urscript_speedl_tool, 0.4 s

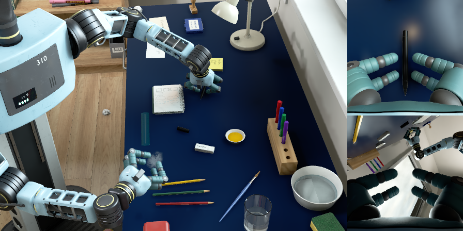R -96 1020 974, 49 9 87, -75 -47 47, 22, tips 19 -19 109, 19 19 109, -19 19 109, -19 -19 109. L 69 1147 1450, 11 91 41, 97 0 -26, 21, tips 19 19 109, 19 -19 109, -19 -19 109, -19 19 109. Camera 1150, -3 66 75, 100 4 0

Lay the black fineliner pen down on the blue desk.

speedl(in_tool([0.000, 0.000, 0.000, 0.00, 0.00, 0.00]), a=5) # right
rq_move(205) # right
set_thumb([0.000, 0.000, 0.000]) # right
set_index([0.000, 0.000, 0.000]) # right
set_middle([0.000, 0.000, 0.000]) # right
set_ring([0.000, 0.000, 0.000]) # right
speedl(in_tool([0.000, 0.000, 0.000, 0.00, 0.00, 0.00]), a=5) # left
rq_move(240) # left
set_thumb([0.000, -0.017, 0.000]) # left
set_index([0.000, 0.018, 0.000]) # left
set_middle([0.000, 0.018, 0.000]) # left
set_ring([0.000, -0.018, 0.000]) # left
